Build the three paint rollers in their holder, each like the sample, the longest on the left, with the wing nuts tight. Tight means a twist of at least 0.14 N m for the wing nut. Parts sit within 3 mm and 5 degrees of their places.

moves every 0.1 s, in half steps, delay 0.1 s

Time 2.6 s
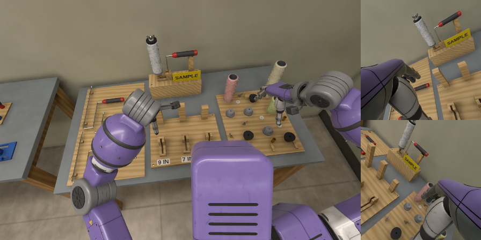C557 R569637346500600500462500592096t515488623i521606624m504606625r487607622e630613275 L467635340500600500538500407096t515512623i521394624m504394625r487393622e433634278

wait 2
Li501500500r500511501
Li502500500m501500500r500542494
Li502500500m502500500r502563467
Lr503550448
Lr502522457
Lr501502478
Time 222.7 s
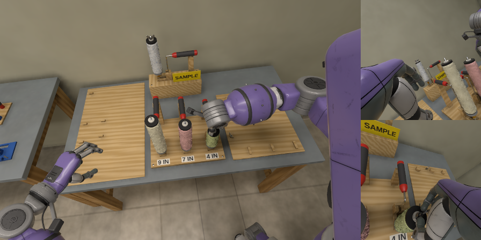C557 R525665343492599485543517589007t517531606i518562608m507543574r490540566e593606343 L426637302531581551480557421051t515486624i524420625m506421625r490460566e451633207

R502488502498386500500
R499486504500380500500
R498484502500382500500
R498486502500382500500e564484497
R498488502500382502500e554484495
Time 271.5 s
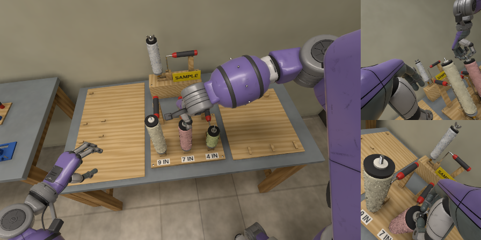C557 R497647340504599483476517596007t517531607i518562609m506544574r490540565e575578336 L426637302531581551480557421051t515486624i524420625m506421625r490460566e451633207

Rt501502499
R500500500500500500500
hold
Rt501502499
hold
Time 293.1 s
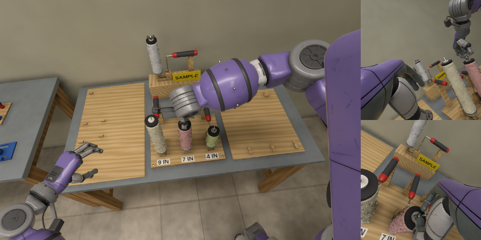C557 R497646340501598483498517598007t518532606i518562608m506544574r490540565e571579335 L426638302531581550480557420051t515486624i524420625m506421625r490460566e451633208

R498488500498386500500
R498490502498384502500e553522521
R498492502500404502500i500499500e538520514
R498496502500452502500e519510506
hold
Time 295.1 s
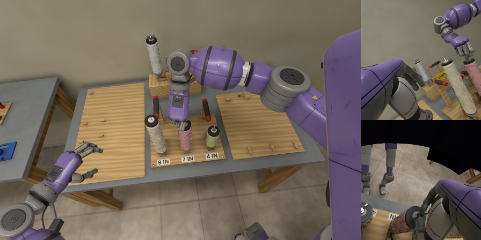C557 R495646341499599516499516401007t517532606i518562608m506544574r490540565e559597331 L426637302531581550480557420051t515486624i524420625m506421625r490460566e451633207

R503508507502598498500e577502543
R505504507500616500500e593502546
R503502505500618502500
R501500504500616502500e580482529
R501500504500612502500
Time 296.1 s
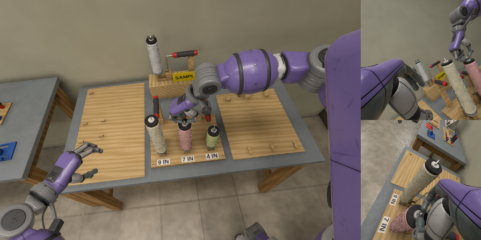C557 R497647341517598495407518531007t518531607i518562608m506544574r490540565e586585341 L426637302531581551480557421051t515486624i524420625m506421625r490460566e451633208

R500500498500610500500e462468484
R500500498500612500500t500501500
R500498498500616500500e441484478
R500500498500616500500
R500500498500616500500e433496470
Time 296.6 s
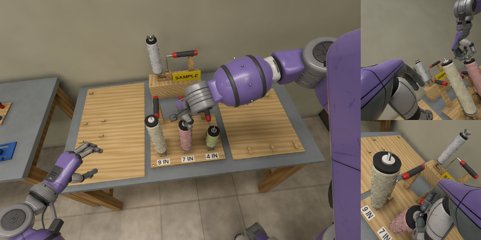C557 R497647341505598483468518593008t517531607i518562608m506544574r490540565e576580337 L426638302531581550480557420051t515486624i524420625m506421625r490460566e451633208

R500500498500616500500
R501500496500600498500t501502499i499500499
R498500498498520498500
R498494502498436500500e534484515
R502490502500394500500t501502499
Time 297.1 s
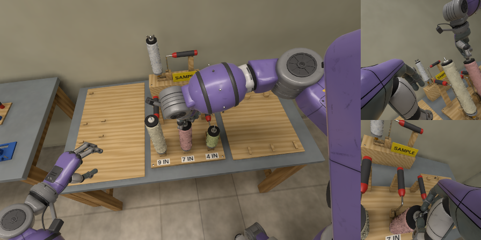C557 R496647340493598483537518591007t517531607i518563607m506544574r490540565e566581333 L426638302531581551480557421051t515486624i524420625m506421625r490460566e451633207

R502486500500382500500t500501499i500500501
R498486502500384500500t500499500e568496526
R498488502498384500500e568506525
R498488502498384500500e559512521
R498494500498386502500
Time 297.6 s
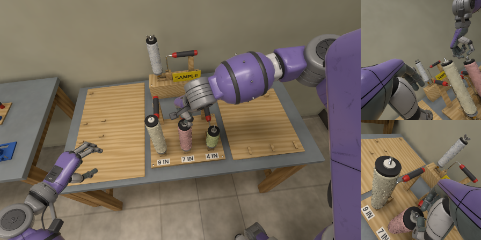C557 R497644341510598485446518582007t518532606i518563608m506544574r490540565e580579338 L426637302531581551480558421051t515486624i524420625m506421625r490460566e451633207

R496494501500388502500
R498496502500390502500
R498500502498394502500
R498500500498394500500
R496500497500390500500e459532491
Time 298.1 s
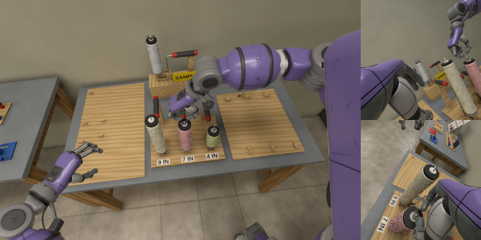C557 R497643342518598500402518498007t518532606i518563608m506544574r490540565e586589342 L426637302531581551480557421051t515486624i524420625m506421625r490460566e451633207

R496500497500386500500
R496504497500386500500
R496510497500382500500
R498514498502384500500e409504458
R501522496502384498500e407498448
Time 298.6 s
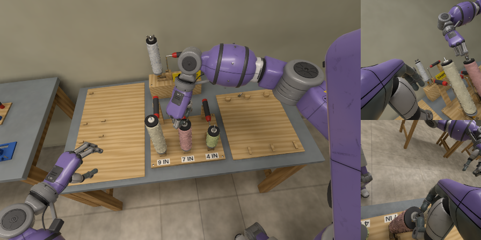C557 R495644342506599515462516409007t518532606i518563608m506544574r490540565e565596334 L426637302531581550480557420051t515486624i524420625m506421625r490460566e451633207

R501518496502414498500
R500508498500458498500
hold
hold
R500500500502508498500
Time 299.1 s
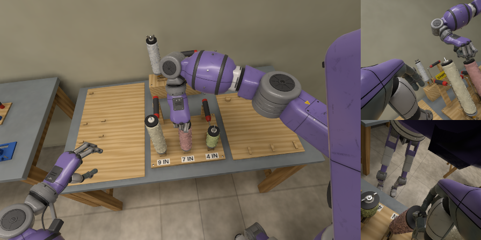C557 R495647341498599516510516402007t518532606i518563608m506544574r490540565e556596328 L426637302531581550480557420051t515486624i524420625m506421625r490460566e451633207

R500504502504548499500
R501506504504590501500
R503504507502612502500e593502552
R503500505502620502500
R502500502500618502500i500499499
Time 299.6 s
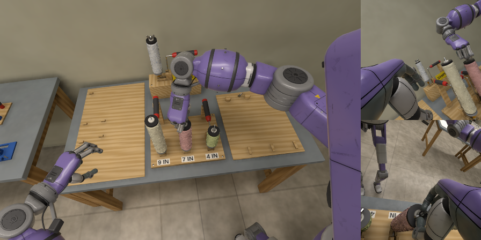C557 R496647342510598516448519417007t518532606i518563608m506544574r490540565e573597338 L426637302531581550480557421051t515486624i524420625m506421625r490460566e451633208

R501500504499614504500e575476524
R501500504499594504500
R502498502499572504500
R502498502499562504500
R502498502502556502500
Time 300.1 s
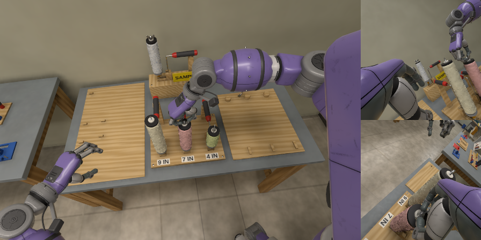C557 R497647341518598503403518486007t518531606i518563608m506544574r490540565e586591342 L426637302531581551480557421051t515486624i524420625m506421625r490460566e451633207

R502500502502546502500
R502500502500538502500i500499500e504480499
R502500502500532500500t500501500
R502500502500532500500
R502502500500532500500i499499500
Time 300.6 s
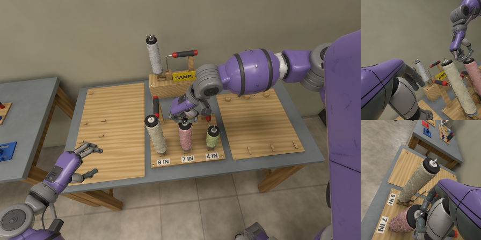C557 R497647341517598498404517520008t517531607i518563608m506544574r490540565e587587342 L426637302531581551480557421051t515486624i524420625m506421625r490460566e451633207

R502502502500530500500
R502502502500530500500t502502500
R502502502500532500500t503502500
R502502502500532500500t504502499
R502502502500530500500t505503499e489488496
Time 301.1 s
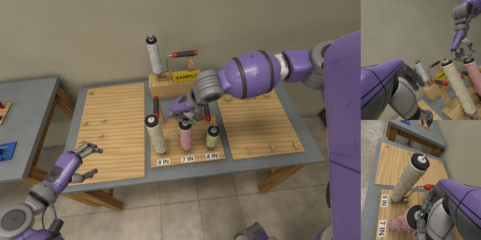C557 R497647341515599492414517549008t514530607i518562608m506544574r490540565e586585341 L426637302531581551480557421051t515486624i524420625m506421625r490460566e451633207

R502502502500522500500t506503499
R502502502500514500500i500498500
R502502502500512498500t507503499
R502502502500512498500t507504498
R500500500500498500500t507504498i499499499
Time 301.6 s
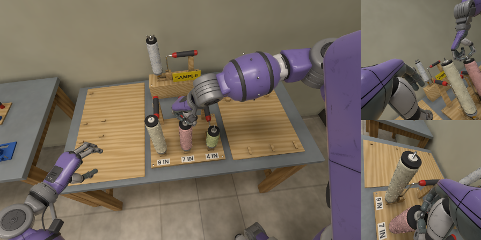C557 R497647341514599490423517562008t515530607i518562608m506544574r490540565e584583340 L426637302531581551480557421051t515486624i524420625m506421625r490460566e451633207

Rt508504498
Rt508505498
Rt508505498
Rt509505498
R500500502500498500500
R500500502500478500500t510505498
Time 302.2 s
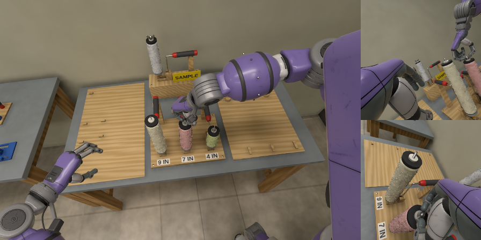C557 R497647341514599490421517560008t515531607i518563608m506544574r490540565e585584341 L426637302531581551480557421051t515486624i524420625m506421625r490460566e451633207

R500500502498454500500i499498500
R500500502498442500500t509505498
R500500502500444500500t507505497
R500500500502466500500t504504498
R498500500t502503498e498498500
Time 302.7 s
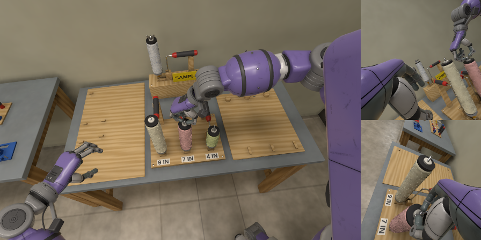C557 R497647342517599496404517522005t524533606i518562608m506544574r490540565e587588342 L426637302531581551480557421051t515486624i524420625m506421625r490460566e451633207

Re496494499
Rt500501499
Rt499501499
R500496500t499498500i499501499
R500480500t496493501i498508499
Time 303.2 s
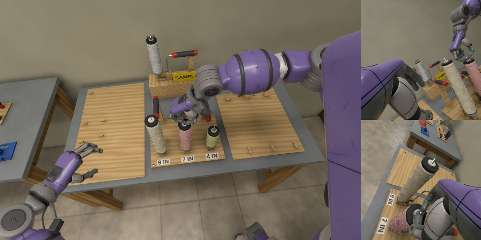C557 R497648342517599497404517521005t524533605i518562608m506544574r490540565e587588342 L426637302531581551480557421051t515486624i524420625m506421625r490460566e451633207

R502466502500502500500t495489501i498510499
R506472509502516502500t495491501i499507500
R514490519503534505500
R532508543503544505500t498499500e532488503
R549520569505548505500e544496505
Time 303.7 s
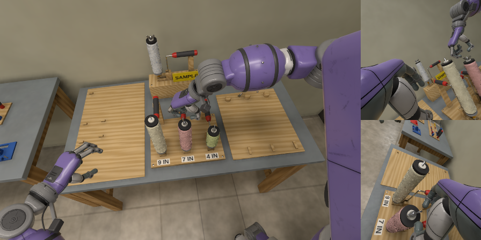C557 R499643345514599496408514537020t518522607i517571607m506544574r490540565e591584342 L426637302531581551480557421051t515486624i524420625m506421625r490460566e451633207

R558532584505540505500e552510507
R565542591504530503500e554524507
R568548594504522503500e554528505
R569554588502514502500e548530504
R572560587502508500500
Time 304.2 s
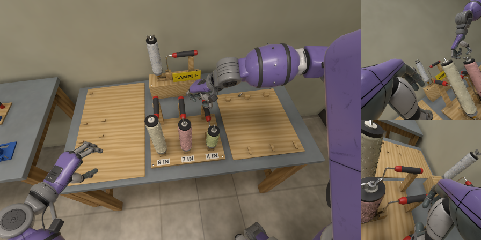C557 R515653368509600495423510563020t517523606i517571607m506544574r490540565e605589343 L426637302531581551480557421051t515486624i524420625m506421625r490460566e451633207

R571562582502504500500
R570562576502506500500
R575566573502510500500
R577568571502516502500e527530496
R580568568504520503500e526528495
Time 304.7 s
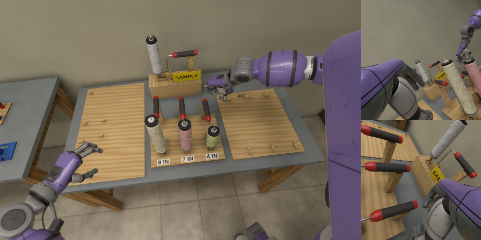C557 R533668387508600496427509568020t517523606i517571607m506544574r490540565e613598343 L426637302531581551480557421051t515486624i524420625m506421625r490460566e451633207

R582568566503526505500e524532495
R585570565505534505500e520536494
R585566565505538505500e513534495
R583564562505538505500e505536495
R579562561505534503500e497538495
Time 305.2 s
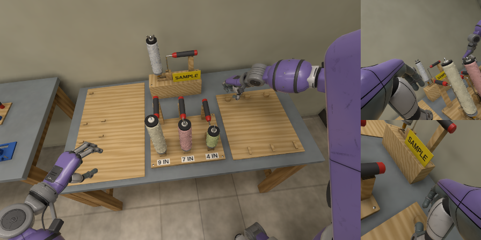C557 R557688407503600497450504586020t517523606i517571607m506544574r490540565e619608341 L426638302531581550480557420051t515486624i524420625m506421625r490460566e451633207

R573554560505530503500e487538495
R558544547504520503500
R534524534504510501500
R515512517502504498500
hold
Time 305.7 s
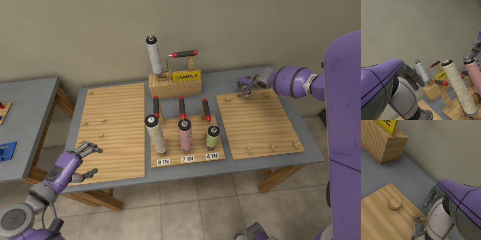C557 R572699419500600499468501595020t517523606i517571607m506544574r490540565e615616341 L426637302531581551480557420051t515486624i524420625m506421625r490460566e451633207

hold
hold
R502500500
R511500498500502500500 B501501502
R523500497 B503502505
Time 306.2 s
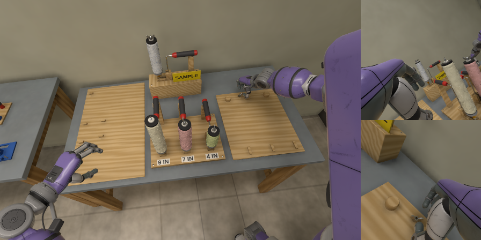C557 R572699419501600500468500595020t517523606i517571607m506544574r490540565e615616341 L426637302531581551480557421051t515486624i524420625m506421625r490460566e451633207

R536500495500504500500 B505504509
R549500492500506500500 B507505513
R562500488500506500500 B509506516
R570500486500506500500 B510507518
R579502486498508502500 B511508520
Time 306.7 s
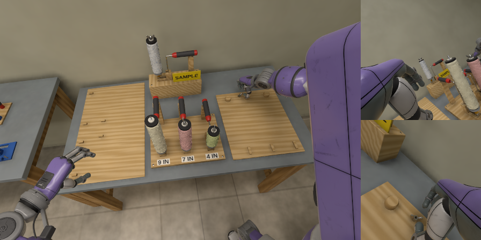C557 R573699419500600500468500595020t517523606i517571607m506544574r490540565e617614343 L419637297529581552484557420051t515486624i524420625m506421625r490460566e448633203

R583500485498508502500e559484484 B512509522
R583500485500508500500e557482483 B512509522
R581500484500510500500 B512508521
R581500486500510500500 B511508520
R570500488500506500500 B510507518
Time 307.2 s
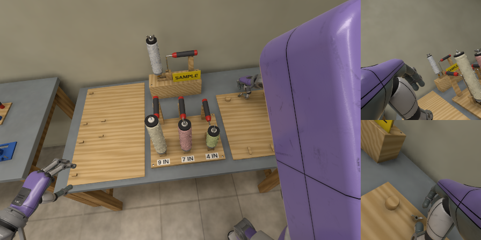C557 R572699419500600500468500595020t517523606i517571607m506544574r490540565e616611345 L408637289525581554490557419051t515486624i524420625m506421625r490460566e443633198

R562500488500506500500 B509506516
R549500492 B507505513
R538502494498504500500 B505504510
R522500494 B503502506
R509500498
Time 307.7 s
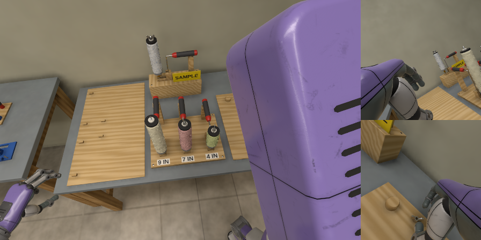C557 R572699419500600499468501595020t517523606i517571607m506544574r490540565e615609345 L399637281522581555494557418051t515486624i524420625m506421625r490460566e440633193

R502500500
hold
hold
hold
R504504509
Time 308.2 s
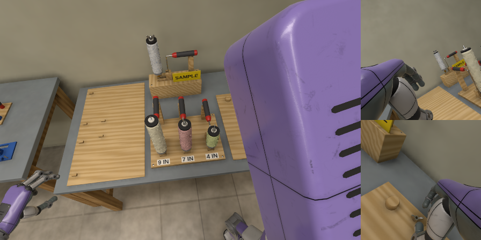C557 R572699419500600499468501595020t517523606i517571607m506544574r490540565e615609345 L399637281522581555494557418051t515486624i524420625m506421625r490460566e440633193

R506510520
R504526527
R502540529502500500500
R500540520
R502530509
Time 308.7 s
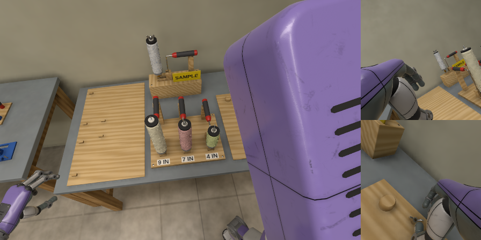C557 R573706425500600499468500595020t517523606i517571607m506544574r490540565e608613348 L399637281522581555494557418051t515486624i524420625m506421625r490460566e440633193

R502514502
hold
R500500500
hold
R502502500t500503500i500498500
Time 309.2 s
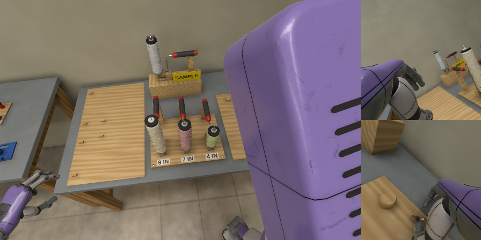C557 R573709425500600500468500595020t517523606i517571607m506544574r490540565e606616348 L399637281522581555494557418051t515486624i524420625m506421625r490460566e440633193

R502514500t501505500i501495500
R502524498
R500526498i500495500
R500522500i500495500
R502514500t500501500
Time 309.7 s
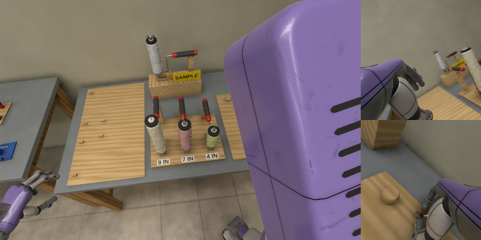C557 R573713425500600500468500595012t518528606i517566608m506544574r490540565e604619348 L399637281522581555494557418051t515486624i524420625m506421625r490460566e440633193

Rt500502500i501495500
Rt500503500i501495500
Rt500504500i501495500
Rt500504500i500495500
Rt500504500i500495500
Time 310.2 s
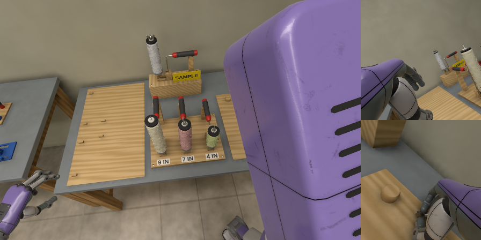C557 R574714425500600500468500595004t518532607i519558608m506544574r490540565e603621348 L399637281522581555494557418051t515486624i524420625m506421625r490460566e440633193

Rt500503500i500495500
Rt500500499i500498499
Rt500503497i501496497m500500498r500501498
R500498500t500505497i501494496m500500497r500500497
R498482500m500500497
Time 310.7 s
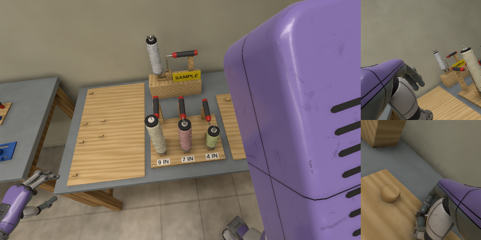C557 R574714425500600500468500595003t518533606i518557608m506544572r490540564e603620348 L399637281522581555494557418051t515486624i524420625m506421625r490460566e440633193

R496462499500498500500m500500497r500500497
R487434493500492500500m500500497r500500497
R475412483500486500500m500500497e546438495
R461398471500484500500m500500497r500501497
R452394463498482500500
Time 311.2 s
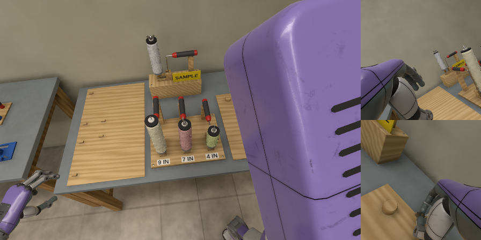C557 R568695422500600501460499592002t518533607i518557608m506544567r490540560e613608347 L399637281522581555494557418051t515486624i524420625m506421625r490460566e440633193

R448394456498480500500m500500497r500501497
R445396450498480500500
R442398443500480500500m500500497r500501498
R442404435498480500500
R441414428498478500500
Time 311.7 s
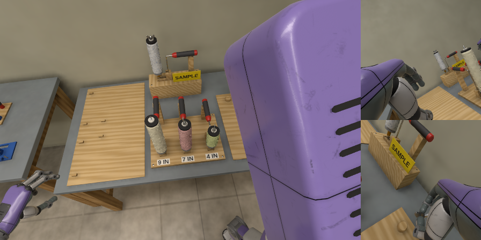C557 R556671410500600501446499584002t518533607i518557608m506544564r490542556e622601342 L399637281522581555494557418051t515486624i524420625m506421625r490460566e440633193

R441418422498476500500
R438426414498476500500
R439434412498474500500
R431438408498470502500
R429446412498470500500e483482515
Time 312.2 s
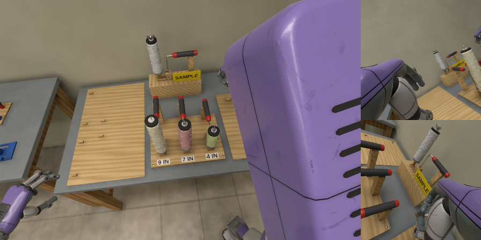C557 R538649386500600501427499568002t518533607i518557608m506544563r490542556e625597340 L399637281522581555494557418051t515486624i524420625m506421625r490460566e440633193

R424452413498466500500e469480520
R418456413498462500500e458480526
R412462414498458500500e444480531
R406466421498454500500e436480534
R403470429498452500500e419476534
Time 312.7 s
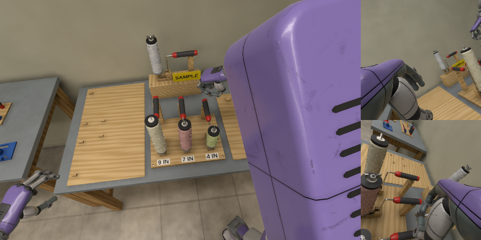C557 R518639365501600501409500542002t518533607i518557608m506544563r490542556e616593345 L399637281522581555494557418051t515486624i524420625m506421625r490460566e440633193

R399472434498450500500
R398476440500450502500
R395480443500448502500
R392480449500448502500
R397484454500450500500e386496507
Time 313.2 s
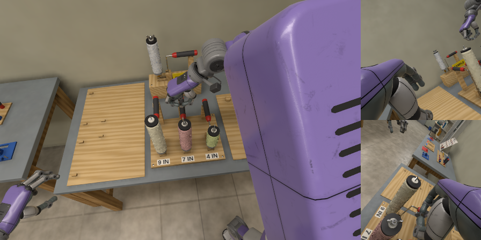C557 R487631347501600500400501491002t518533607i518557608m506544563r490542556e585588354 L399637281521581555494557418051t515486624i524420625m506421625r490460566e440633193

R401486457500450500500e384498498
R410490463500454500500e394502490
R434496474500466502500
R462504486500480502500
R487508495500492500500
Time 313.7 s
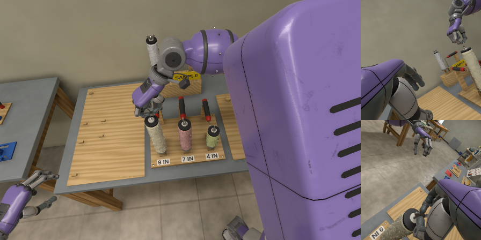C557 R468629338501600500409501458002t518533607i518557608m506544563r490542556e563588352 L399637281521581555495557418051t515486624i524420625m506421625r490460566e440633193

hold
R500500500500500502500
hold
hold
hold
R500502500498500502500
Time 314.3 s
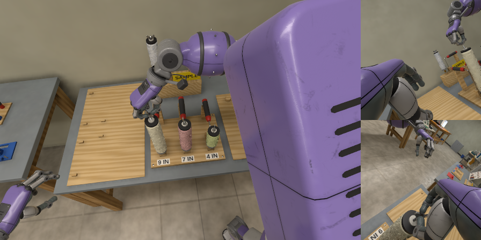C557 R467630338500600500410500456002t518533607i518557608m506544563r490542556e561589352 L399637281522581555494557418051t515486624i524420625m506421625r490460566e440633193

R500504500495500503500
R500504500493500503500
R500504500495500503500
R500506500498500502500
R500510500
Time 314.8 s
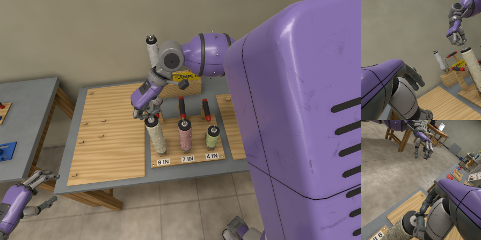C557 R467631338498600496410496456002t518533607i518557608m506544563r490542556e562591352 L399637281522581555494557418051t515486624i524420625m506421625r490460566e440633193

R500512500
R500512500
R500510500
R500510500
R500512500
